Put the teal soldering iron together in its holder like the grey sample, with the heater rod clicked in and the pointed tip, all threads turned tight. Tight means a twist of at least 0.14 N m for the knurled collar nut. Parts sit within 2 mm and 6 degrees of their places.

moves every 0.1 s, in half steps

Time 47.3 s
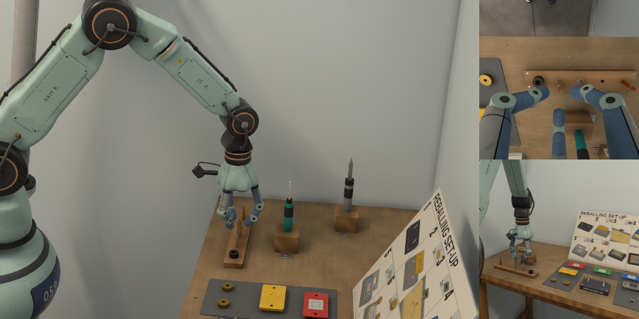C524 R498700615500600500560500580032t500476646i520512647m479512647e435581596

R499524498
R501534497
R502540499
R500540500
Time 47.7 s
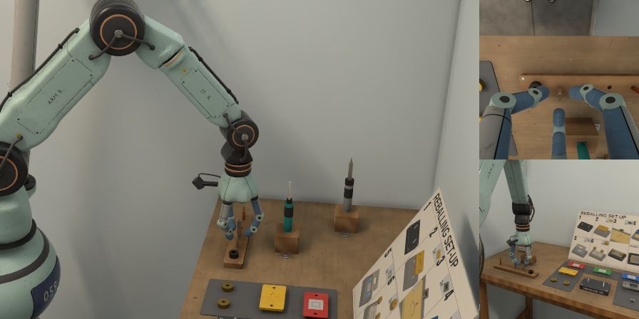C524 R498707614499600500560500580032t500476646i520512647m479512647e438584597

R500534500
R500522500
R500510500
R498504501
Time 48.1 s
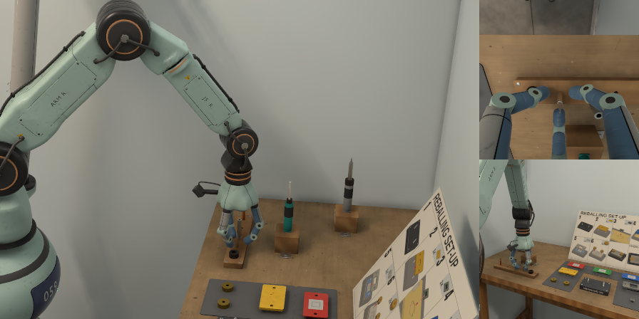C524 R498712614500600500560500580032t500476646i520512647m479512647e441586597

hold
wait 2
Rt500504501i496497500m504498500
hold
Rt500504500i496497500m504498500
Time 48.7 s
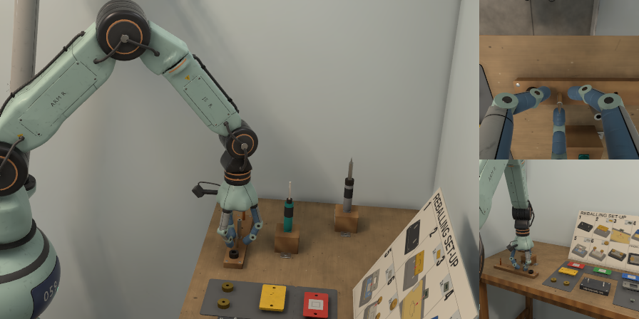C524 R498712614500600500560500580029t500478647i519511647m480511647e441586598

Rt500506500i496497500m504497500
Rt500506500i496498500m504497500
Ri495498500m504497500
Rt500505500i495498500m505498500
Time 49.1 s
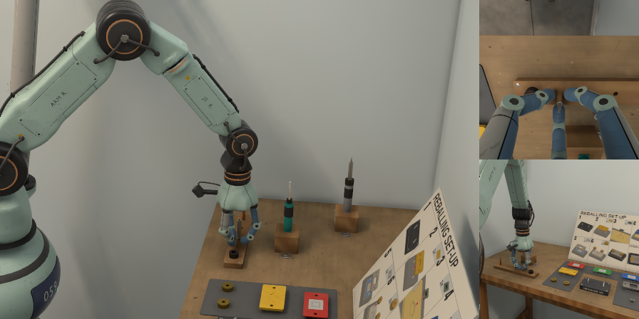C524 R498712614500600500560500580016t500485647i514508647m485508647e441586598

Rt500506500i495497500m505498500
Ri495497500m505498500
Rt500506500i495497500m505497500
Rt500506500i495497500m505497500
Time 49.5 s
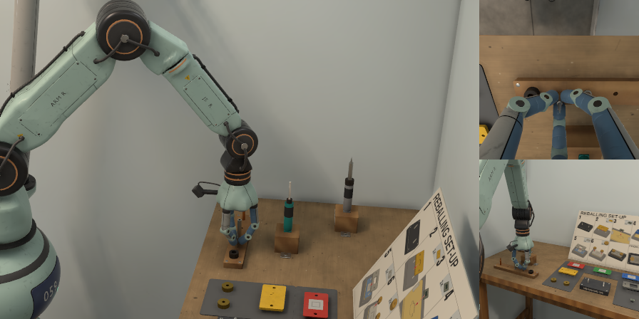C524 R498712614500600500560500580006t500490647i509506647m490506647e441586598

Rt500503499i497498498m503498498
Rt500504496i493496495m507496495
Rt500504496
Ri494497496
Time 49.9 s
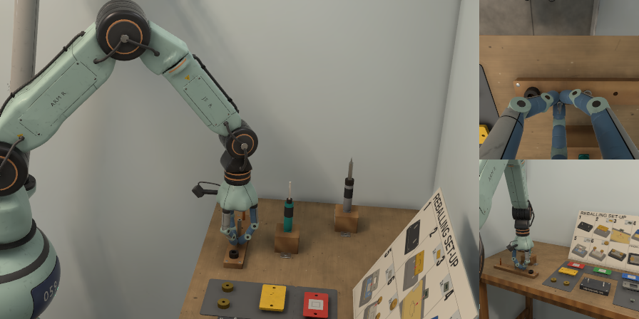C524 R498712614500600500560500580003t500492646i508504647m490505647e441586598

Rt500504498m506497497
R500498500
R500492500
R500480500
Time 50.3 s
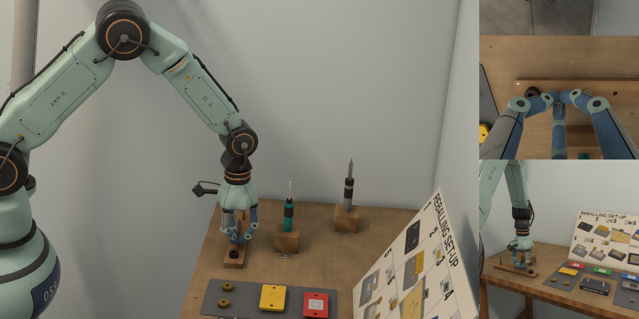C524 R498712614500600500560500580003t500492646i508504646m490506647e441586597

R500466500
R502450499
R504436500
R511426503
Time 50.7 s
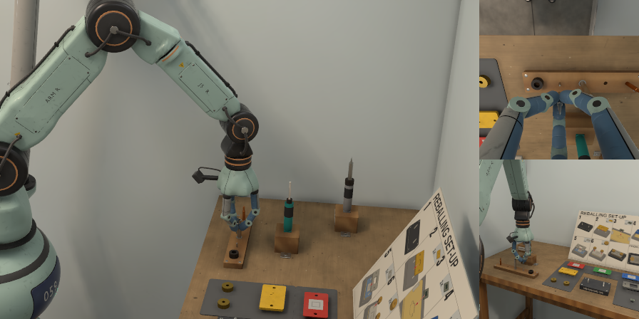C524 R498701614500600500560500580003t500492646i508504646m490506647e435581596

R519418506
R529414508
R539418509
R549424513i494499497
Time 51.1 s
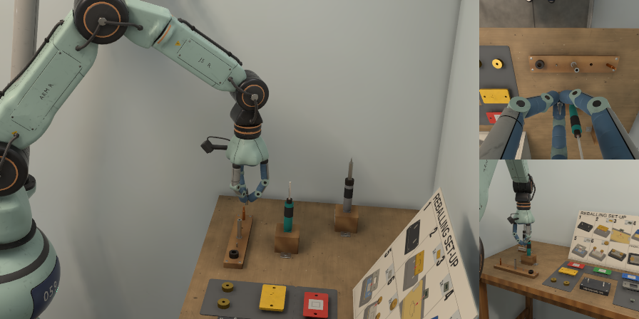C524 R504683616500600500560500580003t500492646i508504646m490506647e431578596

R557432515
R565444516
R570456518
R567472517
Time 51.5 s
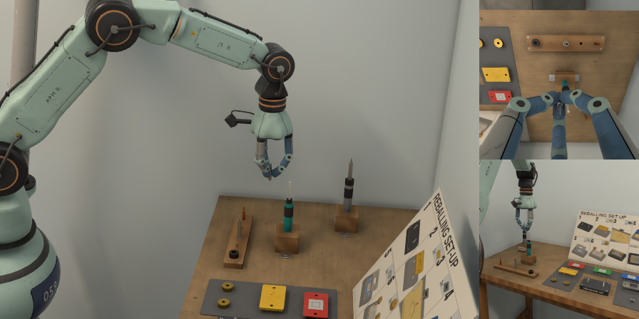C524 R516671619499600500560500580003t500492646i508505646m490506647e438583598

R557486515499502498500
R541498510
R526504507
R515506503
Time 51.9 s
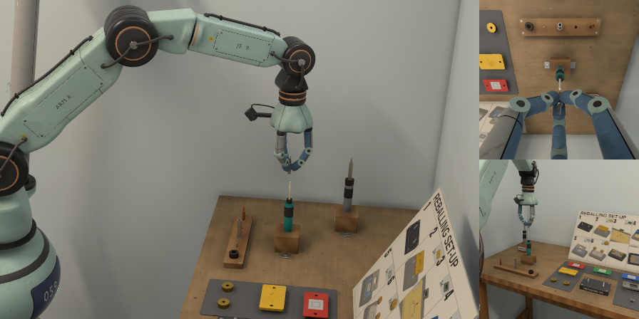C524 R527668622500600500560500580003t500492646i508505646m490506647e445591600

hold
hold
Ri495497497m507497496
hold
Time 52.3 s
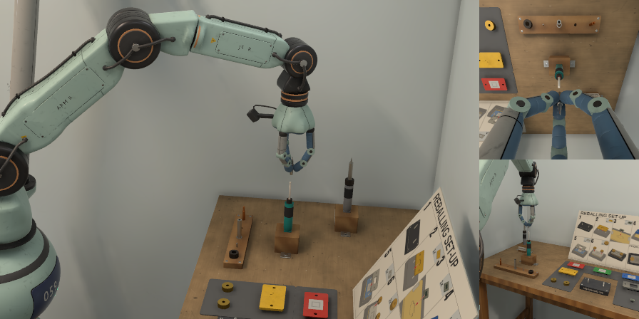C524 R528668623500600500560500580003t500492646i508505646m490506647e445591601

hold
R497512499
R495520498
R496518497
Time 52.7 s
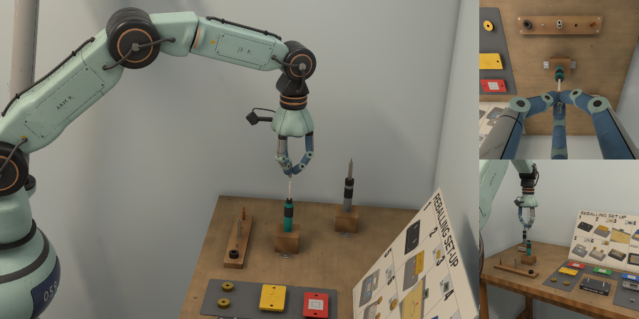C524 R527671622500600500560500580003t500492646i509505646m491506646e445591600

R499512498
R500506500
hold
hold
hold
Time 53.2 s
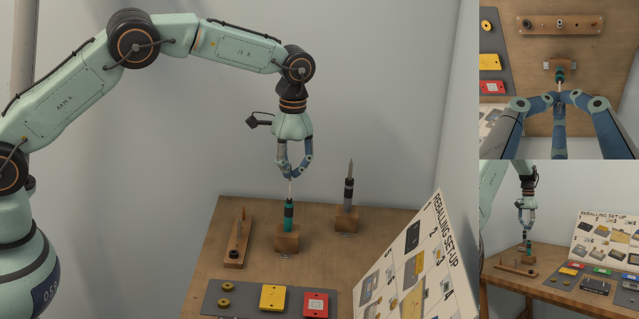C524 R527672622500600500560500580003t500492646i509505646m491506646e445591600

hold
R500502500
hold
R502504499
Rt500503499i493498498
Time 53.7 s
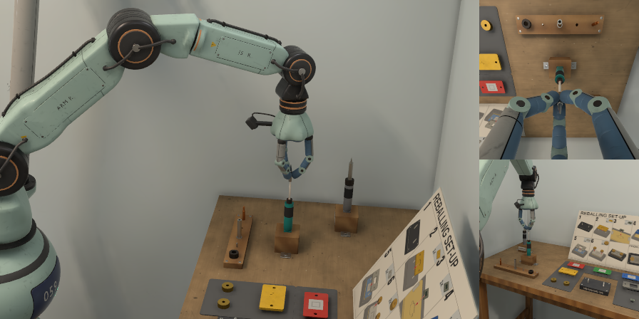C524 R527673622500600500560500580003t500492646i509505646m491506646e445592600

R502502499
R502502499
R500504500
hold
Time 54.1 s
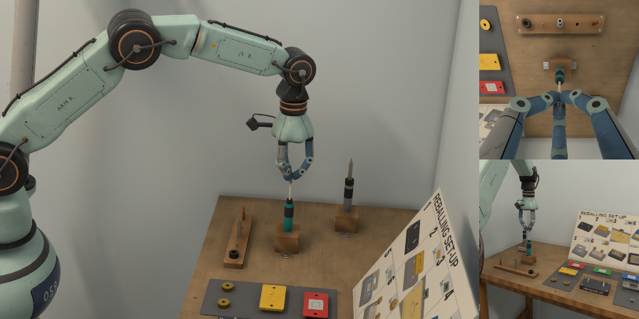C524 R528673622500600500560500580003t500491647i508505647m491506646e446592600

R500502500
R500502500
hold
R500502500
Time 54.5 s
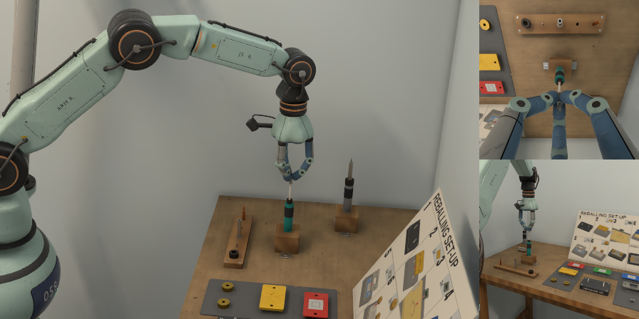C524 R528674622500600500560500580003t500491647i508505647m491506646e446592600

hold
hold
hold
R500502500
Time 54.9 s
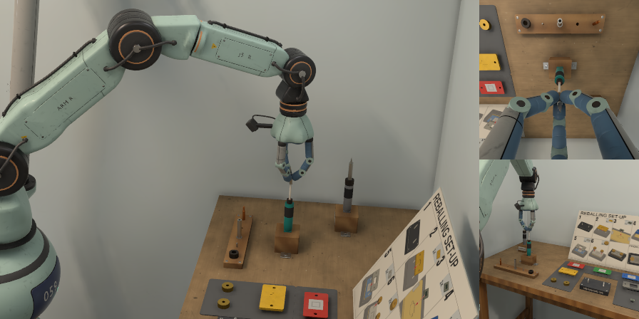C524 R528674622500600500560500580003t500491647i508506647m491506646e446592600

R498506501
R498512501
R498516501i494497496m506498497
R499518498
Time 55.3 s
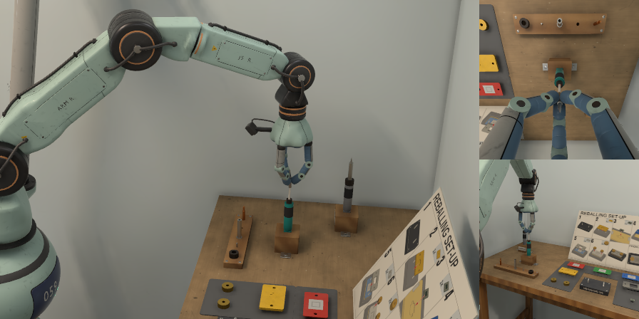C524 R527677622500600500560500580003t500491647i508505647m491506646e446592601

R499516498
R500512500
R500506500
hold
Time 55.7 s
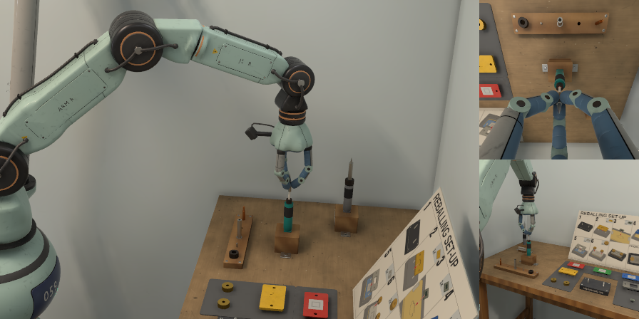C524 R527679622500600500560500580003t500491647i508505646m491506646e447593601

hold
Ri496497498m505498498
Rt500501499i499499499m502499499
Rt500499500i501501500m499501500
Rt500496500i503502500m497502500
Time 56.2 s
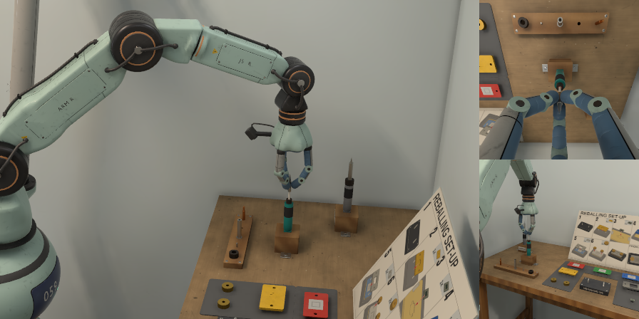C524 R527679622500600500560500580005t500490647i509506647m490506647e446593601

Rt500495500i504503500m496503500
Rt500486500i511506500m489506500
Rt500489500m492504500
hold
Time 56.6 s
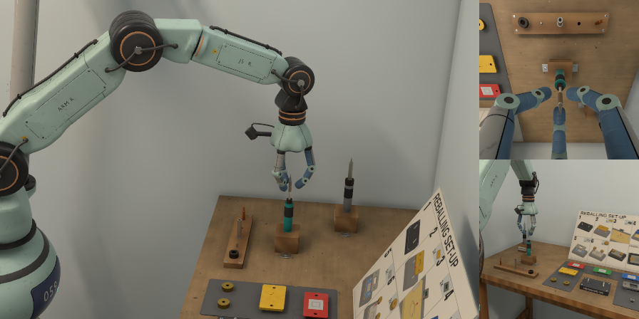C524 R527679622500600500560500580027t500478647i518511647m481511646e446593601

Ri503501500
hold
hold
R500488500
R500472500
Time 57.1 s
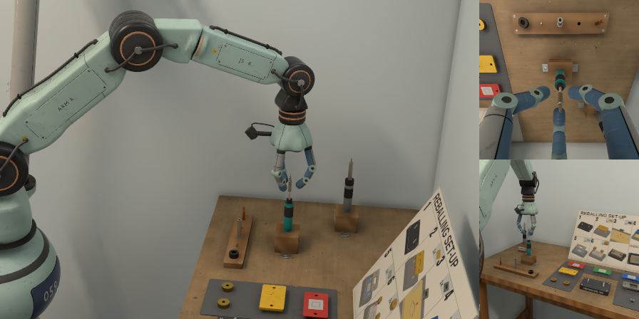C524 R527678622500600500560500580029t500477647i520511647m480511647e446593600

R498456501502498495500
R494448501504498487500
R468454503506500477500
R440472506507500469500
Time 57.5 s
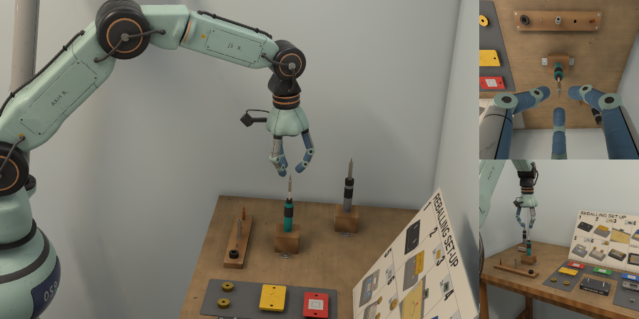C524 R525668622510599503559492580029t500477647i520511647m480511647e438584598

R424500510507500469500
R426528509507500474500
R434548507506500481500
R440558506505500488500
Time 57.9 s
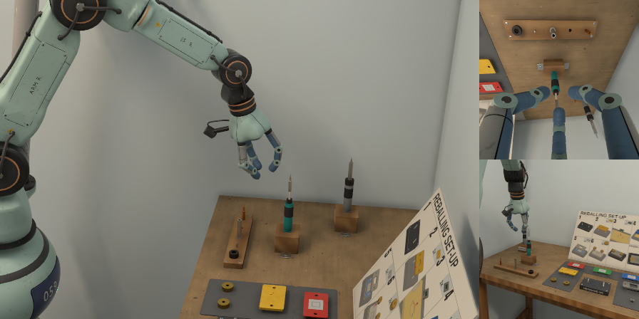C524 R510673624530595507556476579029t500477647i520511647m480511647e420571595

R452566507
R460572505501500502500
R472574503498500510500
R483570502498498517500
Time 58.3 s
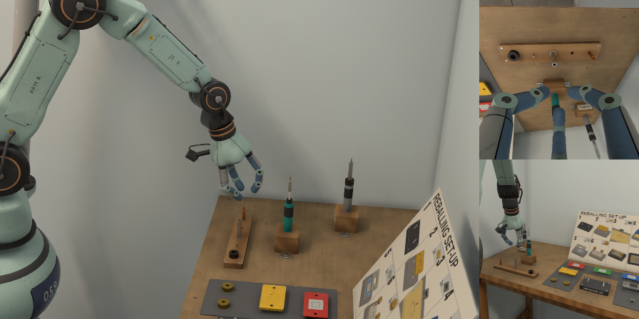C524 R501688625530595508556476579029t500477647i520511647m480511647e421572596

R492560502494500523500
R498546501492500529500
R501532502491500534500
R503522501491500534500
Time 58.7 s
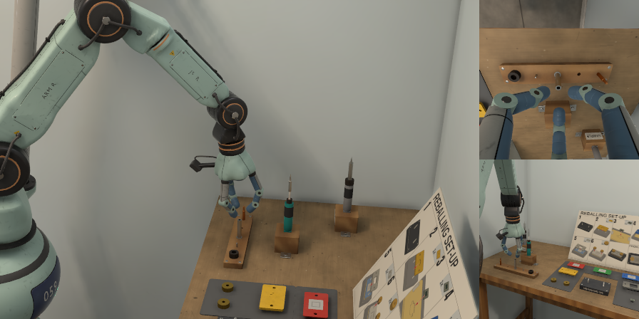C524 R499699625509600503560492580029t500477647i520511647m480511647e433580600

R503512501495500521500
hold
hold
hold
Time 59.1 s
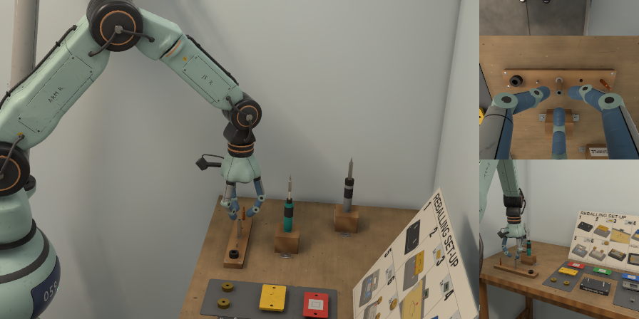C524 R499700625500600500560500580029t500477647i520511647m480511647e437583601

R500514500
R499530498
R499538498
R500538500
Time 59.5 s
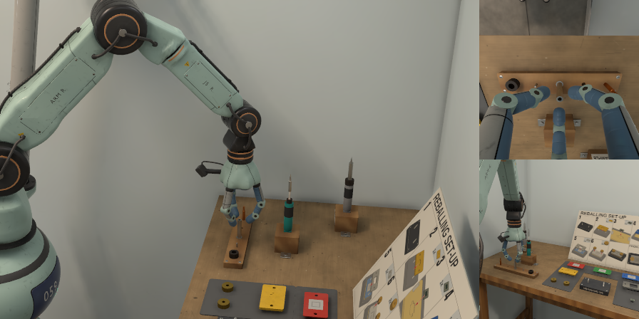C524 R499704625500600500560500580029t500477647i520511647m480511647e439585602

R500528500
R500516500
R500506500
hold
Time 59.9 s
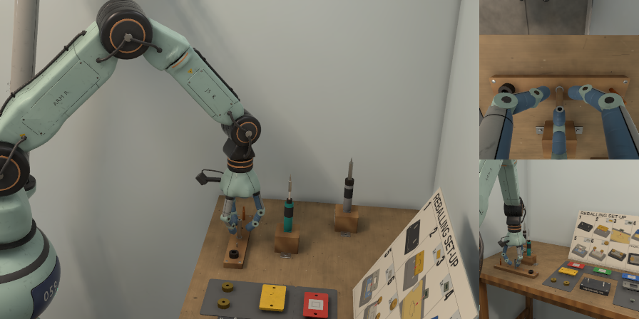C524 R499710625500600500560500580029t500477647i520511647m480511647e441587602

hold
Rt500505500i496497500m504497500
hold
Rt500505500i496498500m504498500
Rt500505500i495498500m505498500
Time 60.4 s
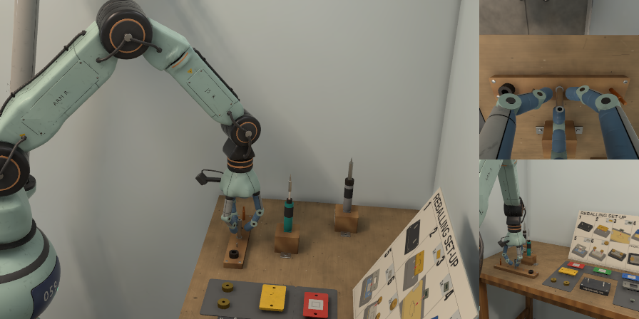C524 R499710625500600500560500580021t500482647i516509647m484509647e441587602

Rt500505500i495498500m504498500
Rt500505500i495497500m504497500
Rt500505500i495497500m505497500
Rt500505500i495497500
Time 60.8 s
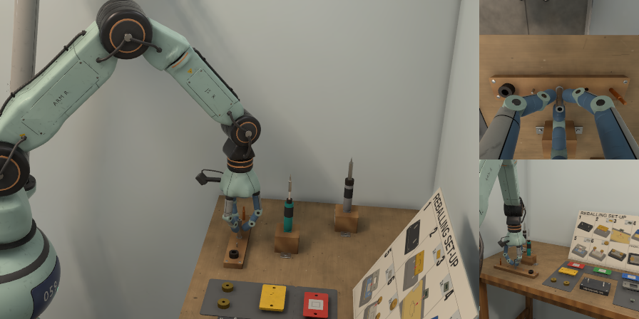C524 R499710625500600500560500580010t500488647i511507647m488507647e441587602

Rt500505500i495497500m505497500
Rt500502499i497498498m503498498
Rt500504497i493496495m507496495
Rm507496495
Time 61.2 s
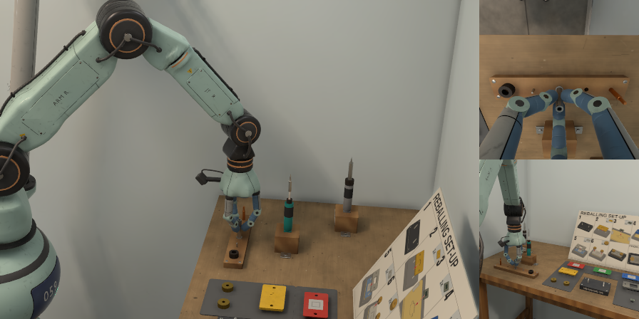C524 R499709625500600500560500580007t500489647i510506648m489506647e441587602

Ri494497496
Rm506498497
R500498500
R500492500
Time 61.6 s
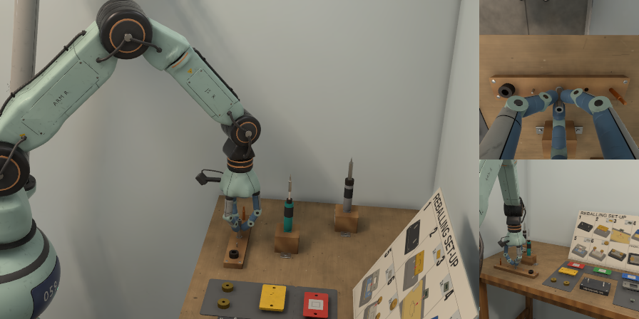C524 R499710625500600500560500580006t500489646i510505646m490506646e441587602

R500480500
R500466500
R502448499
R504432500
